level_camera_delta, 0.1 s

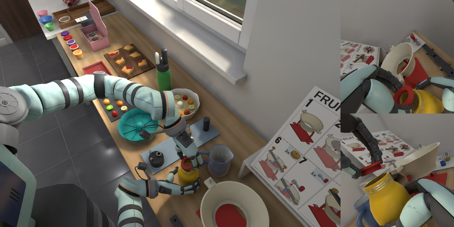R 11 698 325, 65 25 72, 74 0 -67, 61, tips 13 4 104, 17 77 105, 4 78 105. L 10 605 321, 2 100 -2, -73 2 68, 35, tips 13 -14 104, 18 -62 106, 4 -62 106. Base. Camera 1594, -6 76 65, 100 7 0

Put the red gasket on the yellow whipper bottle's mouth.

R500500500500500500486t503542489i499471497m500483498 L500505501496500498496t500498500i500502500m500501500 B500500500
